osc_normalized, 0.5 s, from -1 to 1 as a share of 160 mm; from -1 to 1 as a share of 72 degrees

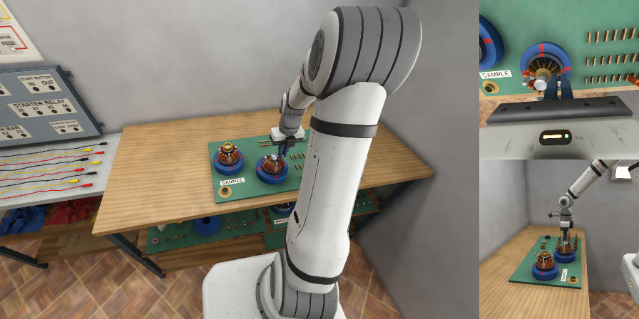R 499 -119 118, 0 0 -100, 2 -100 0, 7. Base. Camera 1 137 680, 66 -11 -74, -17 -99 0

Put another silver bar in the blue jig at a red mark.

[0.002, 0.000, -0.007, 0.000, 0.000, 0.000, 0.61, 0.000, 0.000, 0.000]
